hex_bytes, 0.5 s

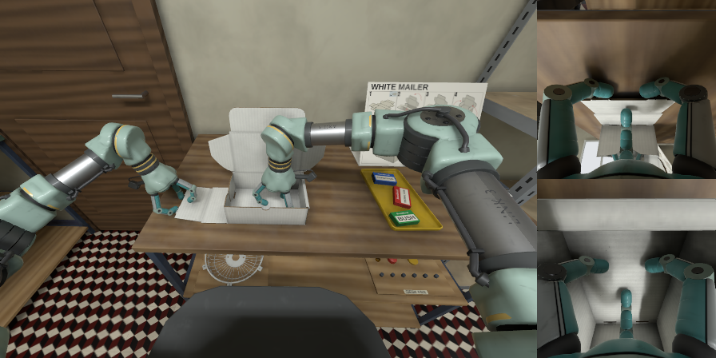R 28 467 406, -1 100 -1, -52 -1 -85, 55, tips 0 -35 136, 31 18 137, -31 18 137. L -265 468 411, 34 94 -1, -45 17 88, 40, tips 0 28 132, 24 -14 133, -24 -14 133. Base. Head 1 42. Camera 474, 0 66 75, 100 0 0

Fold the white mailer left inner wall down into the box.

8008008008008008008C78007F581380D7F580380080080068672B7918AF6F37FDB75800800800800800800800800800800800800800800
